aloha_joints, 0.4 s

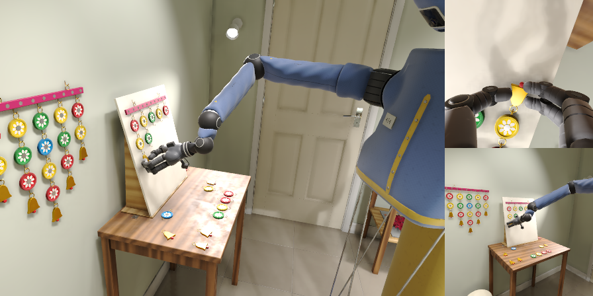R joints 96 44 -120 105 -34 -65 42, 973 -324 231, 87 -28 -40, 19 95 -23, 20, tips 0 -23 159, 15 17 160, -15 22 161. Torso joints 761. Base. Camera 771 805 720, -9 -93 -35, -100 7 6
[1.679, 0.769, -2.102, 1.833, -0.587, -1.140, 0.734, 0.13, 0.000, -0.023, 0.159, 0.015, 0.017, 0.160, -0.015, 0.022, 0.161, 0.761, 0.000, 0.000, 0.000]

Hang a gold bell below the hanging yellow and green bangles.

[1.687, 0.763, -2.139, 1.834, -0.522, -1.158, 0.705, 0.03, 0.000, -0.016, 0.156, 0.015, 0.013, 0.158, -0.015, 0.013, 0.157, 0.762, 0.000, 0.000, 0.000]
